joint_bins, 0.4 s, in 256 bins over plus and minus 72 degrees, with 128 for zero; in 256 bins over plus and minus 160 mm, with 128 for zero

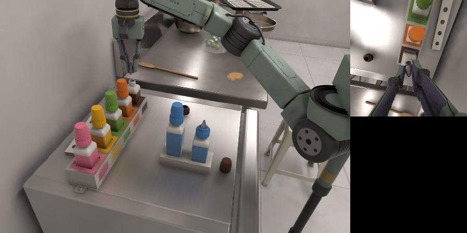R joints 49 112 -75 67 -74 112 -79, 784 -121 179, 0 0 -100, 97 24 0, 15. Torso joints 569. Base. Camera 466 581 538, 19 -79 -58, -96 -26 5

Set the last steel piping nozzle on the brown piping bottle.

130 124 127 134 127 124 130 25 128 128 128 128
